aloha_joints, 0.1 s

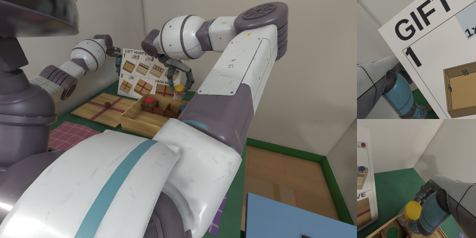R joints 143 18 -111 90 -99 102 -49, 806 -46 974, 0 -2 -100, 43 -90 2, 45, tips 23 21 153, 30 90 155, 6 83 155. L joints 108 26 -30 32 41 -65 -8, 1069 462 898, 1 1 -100, -100 0 -1, 75, tips 21 -10 153, 30 -106 155, 6 -106 154. Torso joints 339. Base. Camera 28 -269 1376, 77 23 -60, 29 -96 1
[1.880, 0.450, -0.527, 0.567, 0.717, -1.132, -0.144, 0.63, 0.021, -0.010, 0.153, 0.030, -0.106, 0.155, 0.006, -0.106, 0.154, 2.498, 0.316, -1.937, 1.575, -1.730, 1.775, -0.853, 0.38, 0.023, 0.021, 0.153, 0.030, 0.090, 0.155, 0.006, 0.083, 0.155, 0.339, 0.000, 0.000, 0.000]

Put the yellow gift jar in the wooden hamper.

[1.881, 0.451, -0.526, 0.571, 0.717, -1.135, -0.143, 0.63, 0.021, -0.011, 0.153, 0.030, -0.105, 0.155, 0.006, -0.106, 0.154, 2.520, 0.200, -1.969, 1.492, -1.632, 1.784, -0.770, 0.25, 0.024, 0.039, 0.150, 0.030, 0.077, 0.153, 0.006, 0.078, 0.153, 0.338, 0.000, 0.000, 0.000]
